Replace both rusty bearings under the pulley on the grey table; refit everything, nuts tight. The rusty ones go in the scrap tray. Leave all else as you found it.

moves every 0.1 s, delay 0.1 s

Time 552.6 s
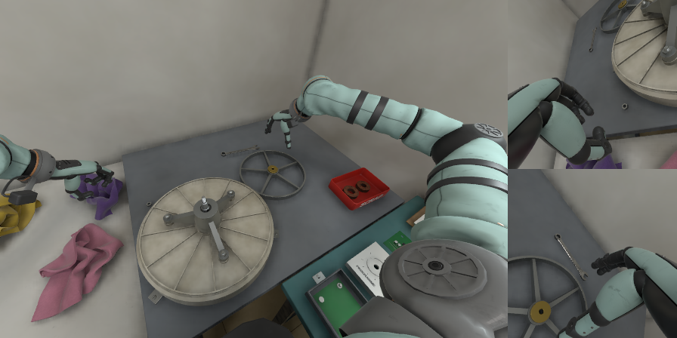C544 R526590382500600501440500580081t513490603i520589604m506590605e599548318 L411597327500600500449500414011t515477590i514444592m505463562e381562238 E470538

Re499512503 Le494511505
Re499511503 Le494510505
Re498512503 Le494511505
Re498512503 Le495510505
R500498498e498512503 L500498499e496509505
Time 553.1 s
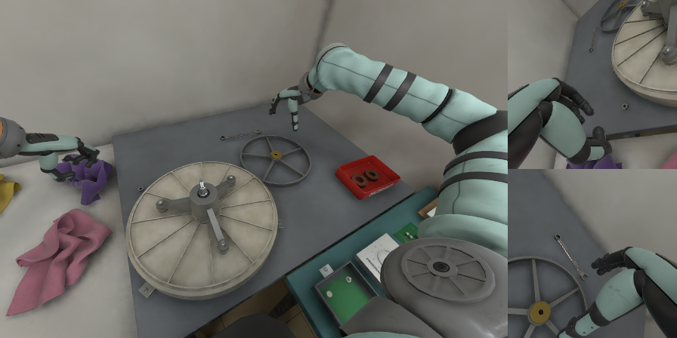C547 R529576376500600501441499580081t513490603i520589604m506590605e602541313 L415584322500600500449500414011t515477590i514444592m505463562e381555234 E470538

Re498511503 L500499498e496509505
R500499499e497509504 Le497508504
R500499499e497508504 L500499499e498506504
Re498506503 L500499499e500504504
hold
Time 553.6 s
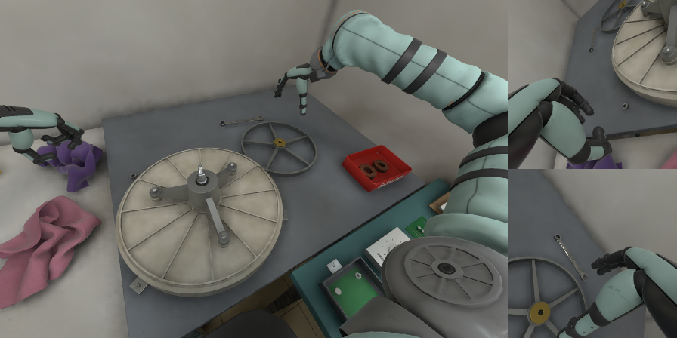C549 R532567371500600501441499581081t513490603i520589604m506590605e605535308 L418574317500600500448500414011t515477590i514444592m505463562e381549231 E470538

hold
hold
L500500499
hold
R500502499t500502501i500494501m500497500
